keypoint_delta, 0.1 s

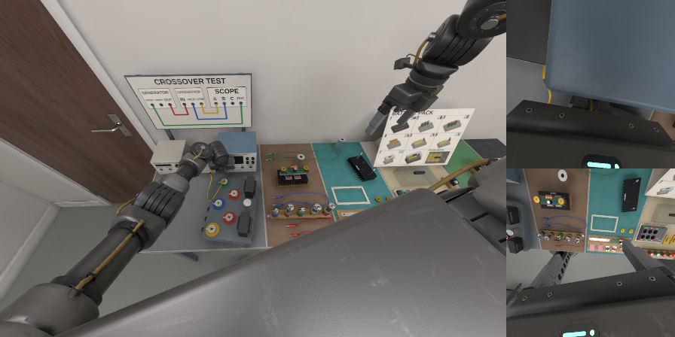R 394 333 391, 0 100 1, 94 0 34, 110. L -143 713 489, -1 97 26, 100 0 4, 11. Base. Camera 1620, 0 82 58, 100 0 0

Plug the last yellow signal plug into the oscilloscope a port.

R500503506500499500500499500 L499498510492502494512502495 B500500500
